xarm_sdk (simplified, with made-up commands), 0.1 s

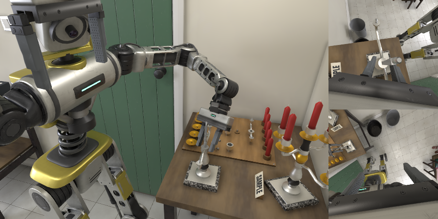R 286 -187 532, 0 0 -100, 0 -100 0, 110. L 395 186 141, -13 -53 -84, -97 24 0, 39. Base. Camera 571 -433 648, -41 77 -50, 89 45 -3
right.set_servo_cartesian([285.8, -187.3, 532.4, -179.9, 0.0, -0.1])
right.set_gripper_position(850)
left.set_servo_cartesian([395.0, 186.0, 140.9, 179.9, -33.4, -104.0])
left.set_gripper_position(304)
base.move(0.0, 0.0, 0.0)

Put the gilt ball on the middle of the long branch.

right.set_servo_cartesian([285.6, -187.1, 532.6, -179.9, 0.0, -0.1])
left.set_servo_cartesian([399.6, 207.6, 170.0, 179.8, -32.9, -101.9])
base.move(-0.1, 0.0, 0.0)
